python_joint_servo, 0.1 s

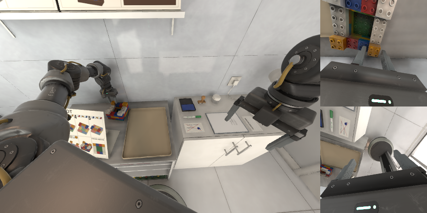R joints 136 24 -103 128 -68 36 -133, 381 -145 404, 0 0 -100, -51 -86 0, 110. L joints 89 51 -121 49 -64 20 107, 543 620 89, 1 0 -100, -25 97 0, 42. Torso joints 750. Base. Camera 124 32 686, 63 27 -73, 39 -92 0
right.servo_j([2.367, 0.420, -1.794, 2.238, -1.186, 0.636, -2.321])
right.gripper.move(0.110)
left.servo_j([1.550, 0.891, -2.114, 0.847, -1.117, 0.348, 1.865])
left.gripper.move(0.042)
torso.move(0.750)
base.move(0.000, 0.000, 0.000)

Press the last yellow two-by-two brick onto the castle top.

left.servo_j([1.554, 0.889, -2.114, 0.846, -1.122, 0.350, 1.864])
